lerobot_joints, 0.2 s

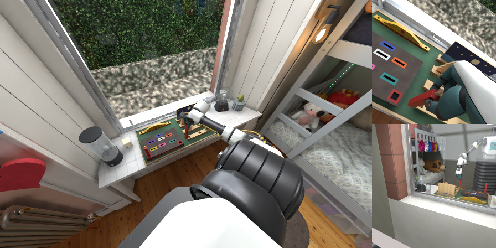R joints -6 48 97 41 -60 30, 413 -468 893, -9 19 -98, 93 -33 -15, 5, tips 15 32 124, 16 60 125, 7 44 63, -10 41 57, -21 41 52. Torso joints 444. Base. Head -47 49. Camera 44 -63 1549, 45 -48 -75, -73 -68 0
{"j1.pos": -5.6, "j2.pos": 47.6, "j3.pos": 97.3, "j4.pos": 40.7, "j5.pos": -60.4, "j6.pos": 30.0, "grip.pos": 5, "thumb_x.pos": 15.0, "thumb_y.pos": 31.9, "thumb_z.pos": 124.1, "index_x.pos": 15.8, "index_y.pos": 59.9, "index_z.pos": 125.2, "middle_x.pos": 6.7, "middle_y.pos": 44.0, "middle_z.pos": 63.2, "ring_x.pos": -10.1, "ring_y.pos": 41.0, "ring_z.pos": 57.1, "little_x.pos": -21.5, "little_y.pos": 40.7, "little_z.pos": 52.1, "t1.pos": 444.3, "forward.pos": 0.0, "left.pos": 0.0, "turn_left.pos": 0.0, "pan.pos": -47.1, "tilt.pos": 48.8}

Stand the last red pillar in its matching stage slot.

{"j1.pos": -0.4, "j2.pos": 41.2, "j3.pos": 96.1, "j4.pos": 39.6, "j5.pos": -66.6, "j6.pos": 28.2, "grip.pos": 0, "thumb_x.pos": 15.9, "thumb_y.pos": 43.3, "thumb_z.pos": 120.7, "index_x.pos": 17.5, "index_y.pos": 49.3, "index_z.pos": 121.6, "middle_x.pos": 6.7, "middle_y.pos": 45.0, "middle_z.pos": 62.7, "ring_x.pos": -10.2, "ring_y.pos": 41.6, "ring_z.pos": 56.6, "little_x.pos": -21.2, "little_y.pos": 41.1, "little_z.pos": 51.6, "t1.pos": 444.3, "forward.pos": 0.1, "left.pos": -0.2, "turn_left.pos": 0.0, "pan.pos": -47.0, "tilt.pos": 48.8}
